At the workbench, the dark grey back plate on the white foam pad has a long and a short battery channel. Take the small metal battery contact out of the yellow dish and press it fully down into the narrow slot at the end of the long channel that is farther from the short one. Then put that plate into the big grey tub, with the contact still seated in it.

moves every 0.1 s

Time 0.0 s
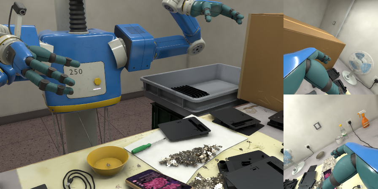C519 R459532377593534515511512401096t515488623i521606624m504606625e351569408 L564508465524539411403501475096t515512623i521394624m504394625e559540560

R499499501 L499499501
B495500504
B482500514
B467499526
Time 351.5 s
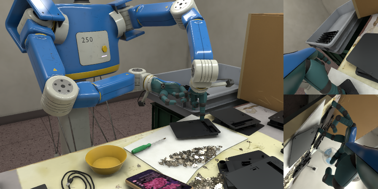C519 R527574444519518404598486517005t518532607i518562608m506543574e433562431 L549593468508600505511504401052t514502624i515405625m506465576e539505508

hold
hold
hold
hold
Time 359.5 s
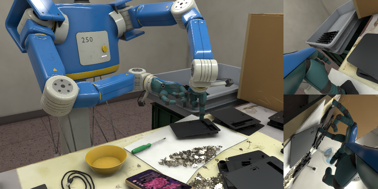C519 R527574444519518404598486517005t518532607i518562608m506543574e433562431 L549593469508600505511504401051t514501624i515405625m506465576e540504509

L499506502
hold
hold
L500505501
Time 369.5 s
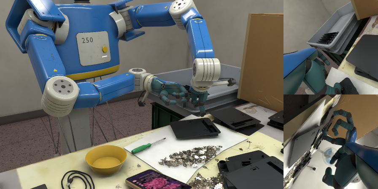C519 R527574444519518404598486517005t518532607i518562608m506543574e433563431 L549591466508599507511506401034t515490615i515416616m506465575e538505507

hold
hold
hold
hold
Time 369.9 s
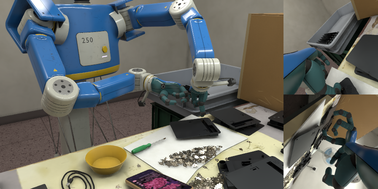C519 R527574444519518404598486517005t518532607i518562608m506543574e433563431 L549591466508599507511506401034t515490615i515416616m506466576e538505507

L499500501
L499501501
L499503501
L499503501
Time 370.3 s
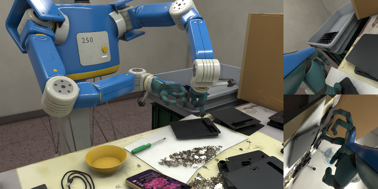C519 R527574444519518404598486517005t518532607i518562608m506543574e433563431 L549592466508599507511506401034t515490615i515416616m506466576e538505507

L499502501
L499502501
hold
hold
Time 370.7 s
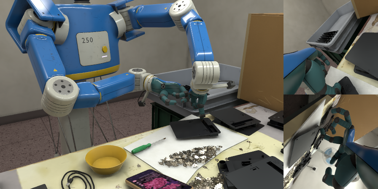C519 R527574444519518404598486517005t518532607i518562608m506543574e433563431 L549593466508599507511506401034t515490615i515416616m506466576e537506507

hold
hold
hold
hold
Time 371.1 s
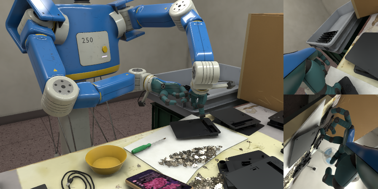C519 R527574444519518404598486517005t518532607i518562608m506543574e433563431 L549593466508599507511506401034t515490615i515416616m506466576e537506507

hold
hold
hold
hold
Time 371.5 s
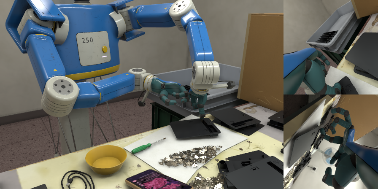C519 R527574444519518404598486517005t518532607i518562608m506543574e433563431 L549593466508599507511506401034t515490615i515416616m506466576e537506507

hold
hold
hold
hold
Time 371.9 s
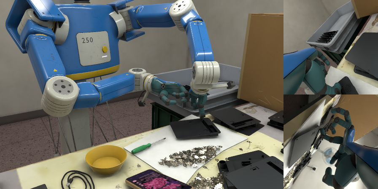C519 R527574444519518404598486517005t518532607i518562608m506543574e433563431 L549593466508599507511506401034t515490615i515416616m506466576e537506507

hold
hold
hold
hold
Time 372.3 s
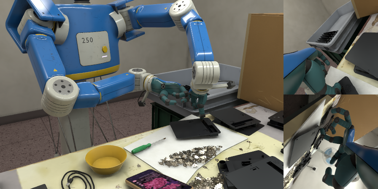C519 R527574444519518404598486517005t518532607i518562608m506543574e433563431 L549593466508599507511506401034t515490615i515416616m506466576e537506507

hold
hold
hold
hold
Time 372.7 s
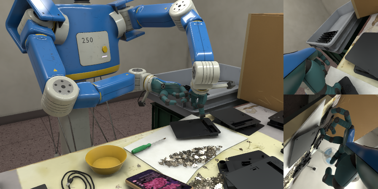C519 R527574444519518404598486517005t518532607i518562608m506543574e433563431 L549593466508599507511506401034t515490615i515416616m506466576e537506507

hold
hold
L500499500
hold
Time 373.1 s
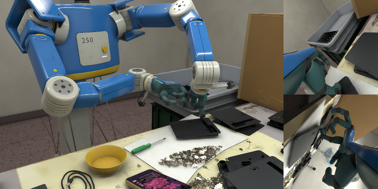C519 R527574444519518404598486517005t518532607i518562608m506543574e433563431 L549593466508599507511506401034t515490615i515416616m506466576e537506507

hold
hold
L499499500
hold
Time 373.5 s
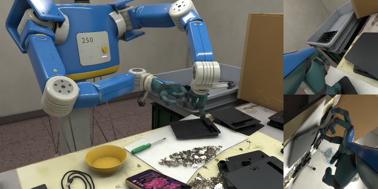C519 R527574444519518404598486517005t518532607i518562608m506543574e433563431 L549593466508599507511506401034t515490615i515416616m506466576e537506506

L500499500
L500499500
hold
L499498500
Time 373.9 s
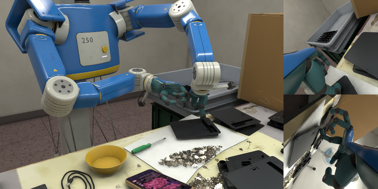C519 R527574444519518404598486517005t518532607i518562608m506543574e433563431 L549593466508599507511506401034t515490615i515416616m506466576e537507506

hold
hold
hold
hold
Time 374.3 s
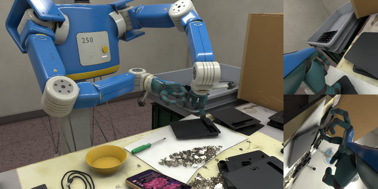C519 R527574444519518404598486517005t518532607i518562608m506543574e433563431 L549593466508599507511506401034t515490615i515416616m506466576e537507506

hold
hold
hold
hold
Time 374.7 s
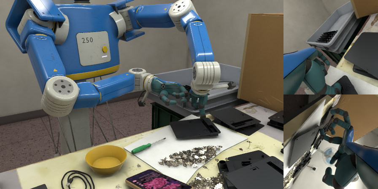C519 R527574444519518404598486517005t518532607i518562608m506543574e433563431 L549593466508599507511506401034t515490615i515416616m506466576e537507506

hold
hold
hold
hold
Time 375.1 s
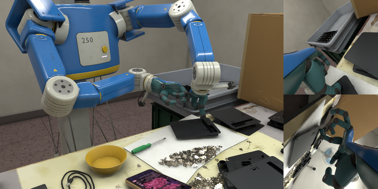C519 R527574444519518404598486517005t518532607i518562608m506543574e433563431 L549593466508599507511506401034t515490615i515416616m506466576e537507506

hold
hold
hold
hold
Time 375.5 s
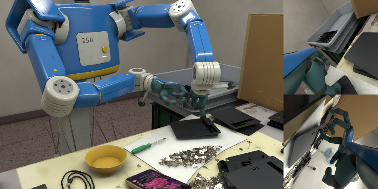C519 R527574444519518404598486517005t518532607i518562608m506543574e433563431 L549593466508599507511506401034t515490615i515416616m506466576e537507506

hold
hold
hold
hold
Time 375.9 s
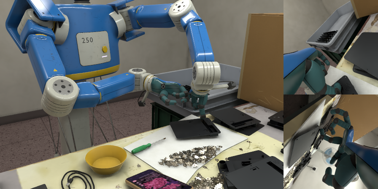C519 R527574444519518404598486517005t518532607i518562608m506543574e433563431 L549593466508599507511506401034t515490615i515416616m506466576e537507506

hold
hold
L499499501
hold
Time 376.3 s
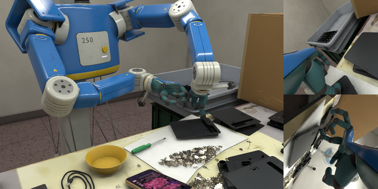C519 R527574444519518404598486517005t518532607i518562608m506543574e433563431 L549593466508599507511506401034t515490615i515416616m506466576e537507506

hold
hold
L499499502
hold
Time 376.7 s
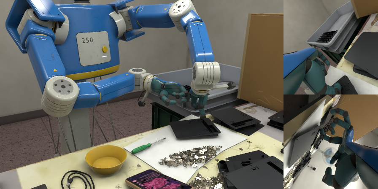C519 R527574444519518404598486517005t518532607i518562608m506543574e433563431 L549593466508599507511506401034t515490615i515416616m506466576e537507506

L500499501
hold
hold
L499499501
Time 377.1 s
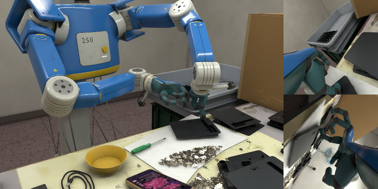C519 R527574444519518404598486517005t518532607i518562608m506543574e433563431 L550594466508599507511506401034t515490615i515416616m506466576e537507506

L499500501
hold
hold
hold
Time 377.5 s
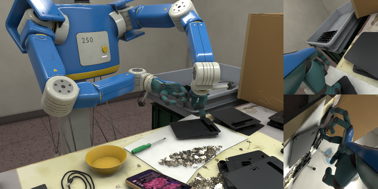C519 R527574444519518404598486517005t518532607i518562608m506543574e433563431 L549594466508599506511506401034t515490615i515416616m506466576e537507506

hold
Lt500501500
hold
hold
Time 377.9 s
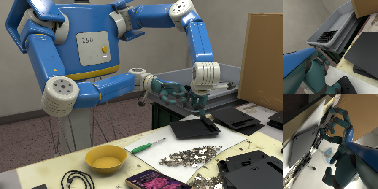C519 R527574444519518404598486517005t518532607i518562608m506543574e433563431 L549594466508599506511506401034t515490615i515416616m506466576e537507506

hold
hold
hold
hold
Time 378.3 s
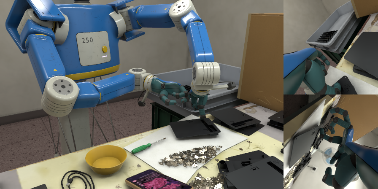C519 R527574444519518404598486517005t518532607i518562608m506543574e433563431 L549594466508599506511506401034t515490615i515416616m506466576e537507506

hold
hold
hold
hold
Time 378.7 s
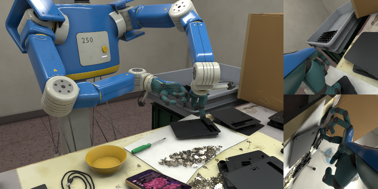C519 R527574444519518404598486517005t518532607i518562608m506543574e433563431 L549594466508599506511506401034t515490615i515416616m506466576e537507506

hold
hold
hold
hold
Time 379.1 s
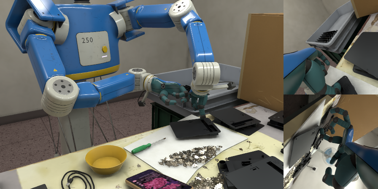C519 R527574444519518404598486517005t518532607i518562608m506543574e433563431 L549594466508599506511506401034t515490615i515416616m506466576e537507506

hold
hold
hold
hold
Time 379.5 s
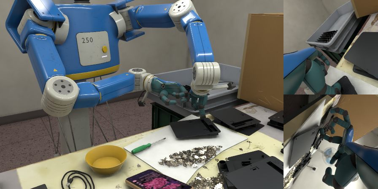C519 R527574444519518404598486517005t518532607i518562608m506543574e433563431 L549594466508599506511506401034t515490615i515416616m506466576e537507506

hold
L499500500
hold
hold
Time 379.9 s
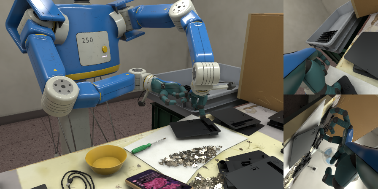C519 R527574444519518404598486517005t518532607i518562608m506543574e433563431 L549594466508599506511506401033t515489615i515416616m506466576e537507506

L500500500
hold
hold
hold
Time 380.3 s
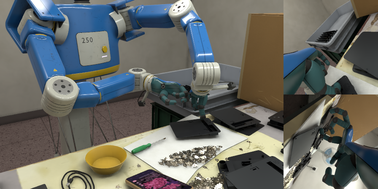C519 R527574444519518404598486517005t518532607i518562608m506543574e433563431 L549594466508599506511505401033t515489614i515416616m506466576e537507506

L499500501
hold
hold
hold
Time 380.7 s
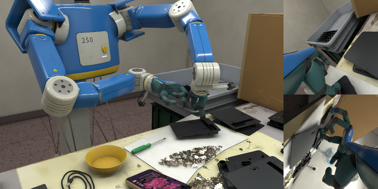C519 R527574444519518404598486517005t518532607i518562608m506543574e433563431 L549594466508599506511505401033t515489614i515416616m506466576e537507506

hold
hold
hold
hold
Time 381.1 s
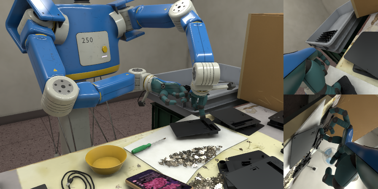C519 R527574444519518404598486517005t518532607i518562608m506543574e433563431 L549594466508599506511505401033t515489614i515416616m506466576e537507506

hold
hold
hold
hold
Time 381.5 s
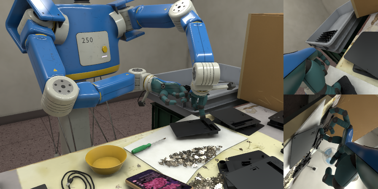C519 R527574444519518404598486517005t518532607i518562608m506543574e433563431 L549594466508599506511505401033t515489614i515416616m506466576e537507506

hold
hold
hold
hold
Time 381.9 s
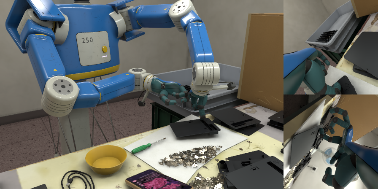C519 R527574444519518404598486517005t518532607i518562608m506543574e433563431 L549594466508599506511505401033t515489614i515416616m506466576e537507506

hold
hold
hold
L500499500
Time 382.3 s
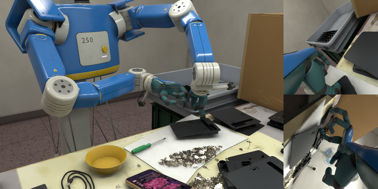C519 R527574444519518404598486517005t518532607i518562608m506543574e433563431 L549594466508599506511505401033t515489614i515416616m506466576e537507506

L500498500
hold
L499498501
L499497501
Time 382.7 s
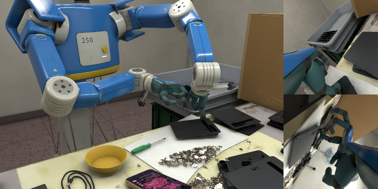C519 R527574444519518404598486517005t518532607i518562608m506543574e433563431 L549594466508599506511506401034t515490615i515416616m506466576e537507506

hold
hold
hold
hold
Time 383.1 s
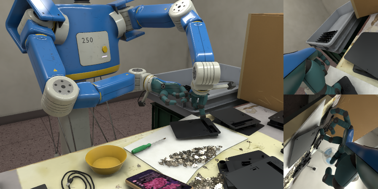C519 R527574444519518404598486517005t518532607i518562608m506543574e433563431 L549593466508599507511506401034t515490615i515416616m506466576e537507506

hold
hold
hold
hold
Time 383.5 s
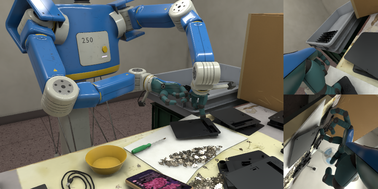C519 R527574444519518404598486517005t518532607i518562608m506543574e433563431 L549593466508599507511506401034t515490615i515416616m506466576e537507506

hold
hold
hold
hold
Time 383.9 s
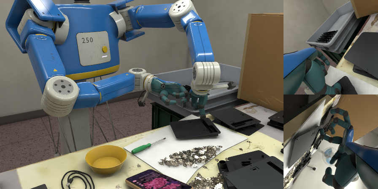C519 R527574444519518404598486517005t518532607i518562608m506543574e433563431 L549593466508599507511506401034t515490615i515416616m506466576e537507506

hold
hold
hold
hold
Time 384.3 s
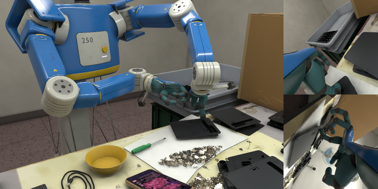C519 R527574444519518404598486517005t518532607i518562608m506543574e433563431 L549593466508599507511506401034t515490615i515416616m506466576e537507506

hold
hold
hold
hold
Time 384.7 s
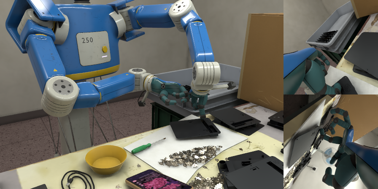C519 R527574444519518404598486517005t518532607i518562608m506543574e433563431 L549593466508599507511506401034t515490615i515416616m506466576e537507506

hold
hold
hold
hold
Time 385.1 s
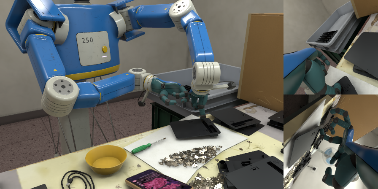C519 R527574444519518404598486517005t518532607i518562608m506543574e433563431 L549593466508599507511506401034t515490615i515416616m506466576e537507506

L499499500
hold
hold
hold
